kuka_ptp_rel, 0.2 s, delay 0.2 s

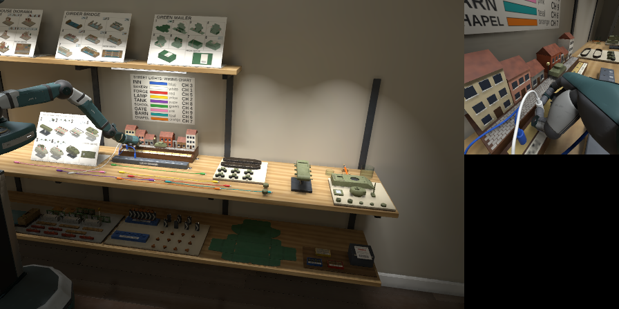R joints -57 74 71 -21 56, 448 654 68, -16 67 -73, 96 26 3, 2, tips 17 34 107, 19 57 109, 7 45 62. Torso joints 787. Base. Camera 1345 -1373 822, -12 93 -35, 99 15 4

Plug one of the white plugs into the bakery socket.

PTP_REL {A1 0.00, A2 0.71, A3 0.01, A4 -1.91, A5 1.70}
GRIP(0.0)
